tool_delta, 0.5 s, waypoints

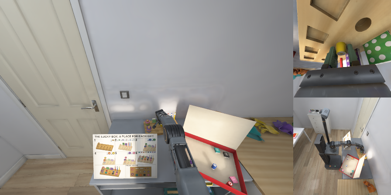R 156 755 701, 20 94 28, -81 0 58, 31. Base. Camera 808, 0 53 85, 100 0 0

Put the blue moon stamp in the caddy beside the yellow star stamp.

R489474447507500512500 B500500500
